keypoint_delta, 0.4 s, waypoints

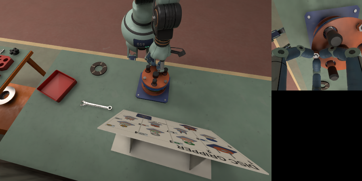R 96 502 407, 0 100 0, -75 0 -66, 14, tips 0 -15 132, 13 7 131, -13 7 131. Base. Camera 614, -2 88 48, 100 2 0

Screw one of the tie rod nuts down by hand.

R500475500503500503497500497t500501500i501500501m500500501 B500500500
